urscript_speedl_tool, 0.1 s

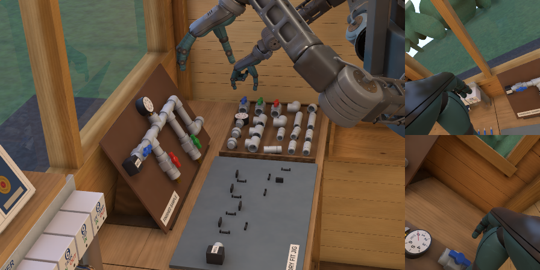R 110 989 2212, -1 100 0, -97 -1 24, 43, tips 15 5 124, 15 83 125, 6 44 75, -10 40 67. L -16 554 1398, 0 100 0, 100 0 10, 96, tips 15 12 123, 21 -106 124, 4 -106 125, -13 -107 122. Base. Camera 1107, -2 47 88, 100 5 0

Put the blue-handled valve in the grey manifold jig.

speedl(in_tool([0.003, 0.000, 0.045, 0.00, 0.00, 0.00]), a=5) # right
rq_move(182) # right
set_thumb([0.000, 0.034, 0.000]) # right
set_index([0.000, -0.030, 0.001]) # right
set_middle([0.000, 0.000, 0.000]) # right
set_ring([0.000, 0.000, 0.000]) # right
speedl(in_tool([0.000, 0.000, 0.000, 0.00, 0.00, 0.00]), a=5) # left
rq_move(0) # left
set_thumb([0.000, 0.000, 0.000]) # left
set_index([0.000, 0.000, 0.000]) # left
set_middle([0.000, 0.000, 0.000]) # left
set_ring([0.000, 0.000, 0.000]) # left
set_base([0.000, 0.000, 0.00])
